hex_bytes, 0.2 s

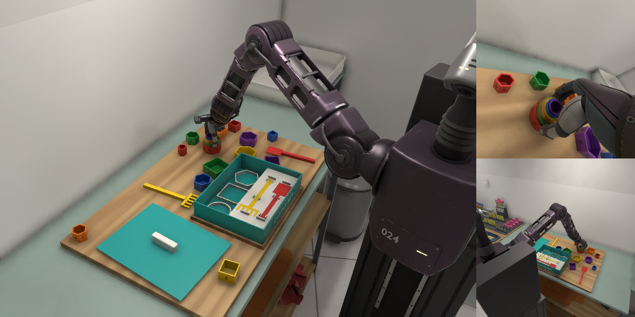R -49 714 1099, 0 100 0, -28 0 96, 51, tips 13 7 105, 20 71 105, 5 71 105, -8 34 48, -18 34 44. Base. Camera 773, 3 58 81, 100 -5 0

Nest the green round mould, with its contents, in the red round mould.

80080080080080080023A80079880080186180080086B7FF8027FA825800800800800800800
